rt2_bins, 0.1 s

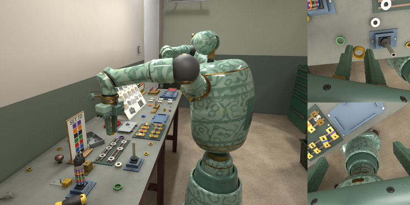R 406 -64 270, 0 0 -100, 0 -100 0, 110. L 289 576 208, 1 0 -100, 1 -100 0, 21. Base. Camera -253 1092 558, 52 -80 -30, -83 -55 0

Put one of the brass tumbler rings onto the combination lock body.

0 128 128 128 128 128 128 0 128 128 128 128 128 128 255 133 108 132
